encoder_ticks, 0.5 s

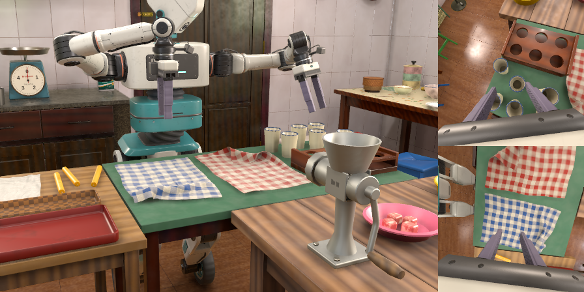R joints 107 31 -85 94 -74 102 -24, 451 -123 962, 0 0 -100, 100 0 0, 50. L joints 87 94 -66 120 82 -97 53, 386 489 932, 30 20 -93, 50 -87 -2, 81. Torso joints 246. Base. Camera 1796 -519 1240, -89 38 -26, 39 92 1
3262,2396,1082,3119,1204,3213,1776,50,3033,3119,1297,3411,2985,949,2652,81,246,0,0,2048

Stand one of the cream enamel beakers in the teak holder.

3263,2395,1082,3118,1204,3214,1776,50,3003,3289,1197,3517,2871,1066,2818,81,245,0,0,2048
